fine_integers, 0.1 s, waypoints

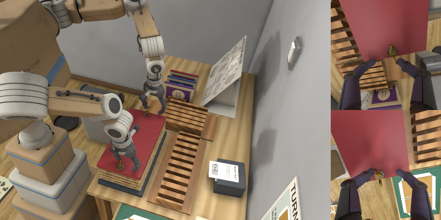R 430 -23 153, -1 12 -99, 98 -22 -3, 50, tips 0 -34 146, 0 33 147. L 418 271 153, 0 0 -100, -99 13 0, 50, tips 0 34 146, 0 -33 147. Base. Camera 680 -473 914, -19 69 -69, 94 32 6
42984,-2314,15275,-23780,-18983,-1046,5013,0,-3412,14625,0,3261,14709,41822,27108,15324,20673,-23616,-20,5048,0,3428,14580,0,-3280,14656,0,0,0

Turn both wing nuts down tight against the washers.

46099,-3493,15285,-23904,-18890,-1045,5082,0,-3404,14615,0,3293,14714,44948,25875,15284,20635,-23720,31,5018,0,3420,14614,0,-3342,14568,-1,4,3
